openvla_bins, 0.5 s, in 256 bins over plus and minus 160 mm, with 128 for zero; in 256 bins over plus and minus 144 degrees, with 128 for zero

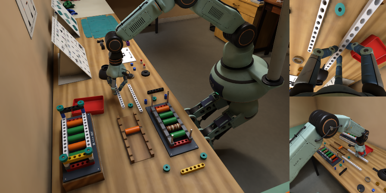R -135 -38 1036, -1 78 62, -95 19 -25, 29, tips 0 -7 146, 23 19 148, -23 19 147. Base. Camera 683, -3 -77 -64

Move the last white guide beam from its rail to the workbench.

116 148 161 128 128 128 25 128 128 128 128 128 128 128 128 128 128 128 128
